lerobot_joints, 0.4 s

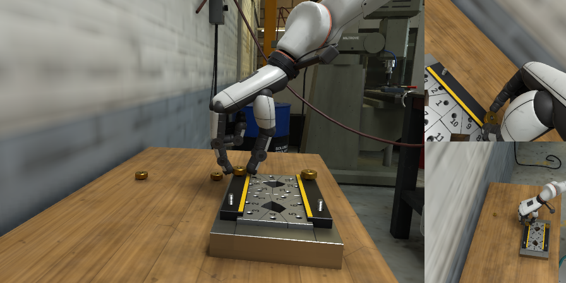R joints 7 -4 126 27 29 -56, 570 12 74, 2 1 -100, 97 26 2, 13, tips 23 41 176, 22 87 178, 9 63 98, -14 59 88, -30 58 80. Torso joints 455. Base. Camera 520 618 243, 16 -97 -20, -99 -16 1
{"j1.pos": 7.0, "j2.pos": -3.7, "j3.pos": 126.4, "j4.pos": 26.8, "j5.pos": 28.8, "j6.pos": -56.2, "grip.pos": 9, "thumb_x.pos": 22.7, "thumb_y.pos": 41.1, "thumb_z.pos": 176.4, "index_x.pos": 22.2, "index_y.pos": 87.0, "index_z.pos": 178.3, "middle_x.pos": 9.5, "middle_y.pos": 63.2, "middle_z.pos": 98.3, "ring_x.pos": -13.7, "ring_y.pos": 59.0, "ring_z.pos": 88.1, "little_x.pos": -30.3, "little_y.pos": 57.8, "little_z.pos": 79.7, "t1.pos": 454.6, "forward.pos": 0.0, "left.pos": 0.0, "turn_left.pos": 0.0}

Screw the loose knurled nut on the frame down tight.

{"j1.pos": 6.9, "j2.pos": -3.8, "j3.pos": 126.5, "j4.pos": 26.4, "j5.pos": 28.5, "j6.pos": -55.3, "grip.pos": 12, "thumb_x.pos": 26.5, "thumb_y.pos": 39.5, "thumb_z.pos": 176.3, "index_x.pos": 21.3, "index_y.pos": 88.9, "index_z.pos": 178.2, "middle_x.pos": 9.4, "middle_y.pos": 63.1, "middle_z.pos": 98.3, "ring_x.pos": -13.8, "ring_y.pos": 58.9, "ring_z.pos": 87.5, "little_x.pos": -29.9, "little_y.pos": 57.8, "little_z.pos": 79.8, "t1.pos": 454.6, "forward.pos": 0.0, "left.pos": 0.0, "turn_left.pos": 0.0}
